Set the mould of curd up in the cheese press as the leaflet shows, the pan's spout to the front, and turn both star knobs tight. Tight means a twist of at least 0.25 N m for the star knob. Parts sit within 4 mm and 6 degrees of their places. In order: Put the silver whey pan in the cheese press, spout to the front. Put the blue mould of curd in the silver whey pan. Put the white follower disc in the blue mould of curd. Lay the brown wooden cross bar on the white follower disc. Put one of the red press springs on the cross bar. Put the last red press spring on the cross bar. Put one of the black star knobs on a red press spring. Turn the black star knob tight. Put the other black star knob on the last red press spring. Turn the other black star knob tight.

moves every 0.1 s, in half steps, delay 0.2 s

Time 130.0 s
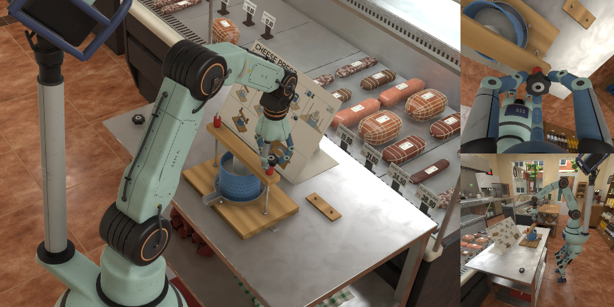C540 R539784588501600498551498414037t500474647i523515647m477513647e490679532

R501500503501610498500t500499500i499500500m499500500
R501500503501560498500t500498500i501501500m498501500
R502500501500472500500t500496500i503502499m496501500
R500500500499412502500t500492500i506503499m493503500
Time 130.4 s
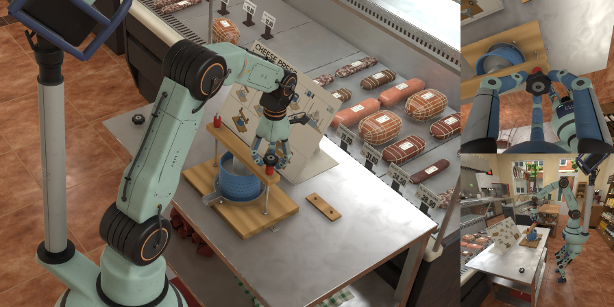C540 R539784588501600499472499404039t500474647i524515648m477514647e490679532

R500500500499394502500t500494500i506502499m493504499
R500500500499390502500i504501499m496503499
R500500500499388502500i501499500m499501500
R500500500496388502500m501500500
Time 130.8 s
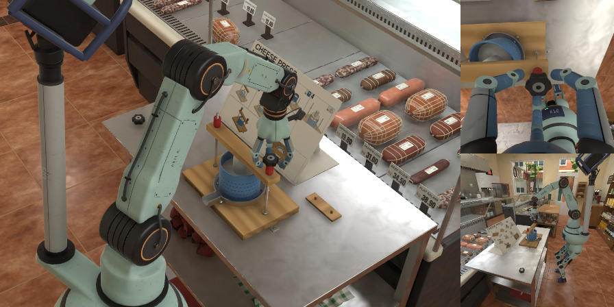C540 R540784589502600499517499401052t500467647i529518647m470516647e490679532

R500500500496388502500i499499500
R500500500499390502500
R500500500501390503500
R500500500498390503500
